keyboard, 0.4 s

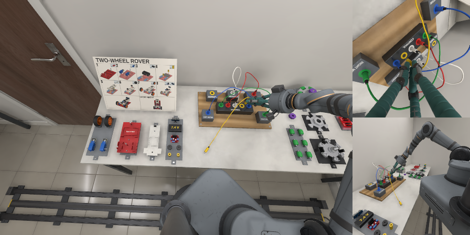R 392 659 434, -37 77 52, -93 -31 -20, 9. Base. Camera 780, 0 89 46, 100 0 0

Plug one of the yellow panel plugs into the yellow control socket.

> a1 w1 x9
